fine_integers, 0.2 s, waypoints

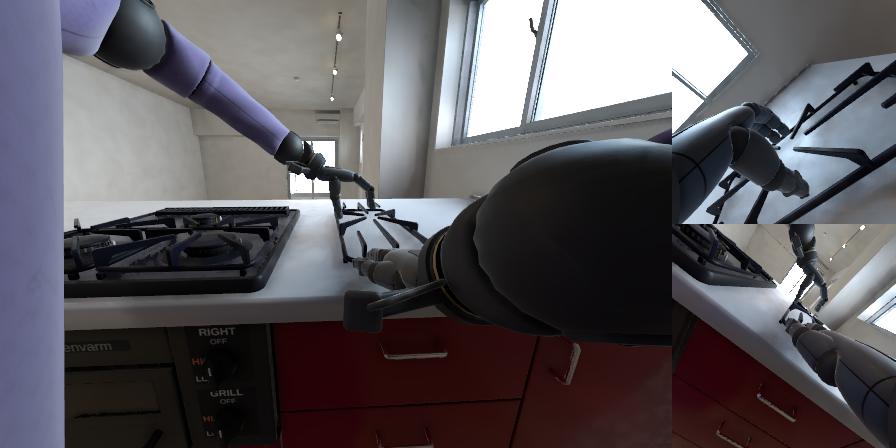R 451 167 -13, 16 23 -96, 69 67 28, 26, tips 52 88 63, 26 130 85, 7 130 85. L 657 380 61, 22 -25 -94, -67 66 -33, 62, tips 16 -2 107, 26 -80 109, 7 -80 109. Camera 242 64 154, 72 65 -25, 67 -74 0
45139,16673,-1281,11791,28118,4356,2618,5160,8791,6277,2632,12969,8469,718,12969,8469,65674,38048,6132,-11545,27642,-4825,6235,1602,-203,10713,2632,-7998,10908,718,-7998,10908

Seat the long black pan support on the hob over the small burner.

44519,16871,-2108,11774,28124,4349,2612,5170,8802,6247,2632,12998,8366,718,13065,8392,66000,39033,6372,-11333,27505,-4732,8091,1652,802,10510,2632,-8806,10739,718,-8856,10739
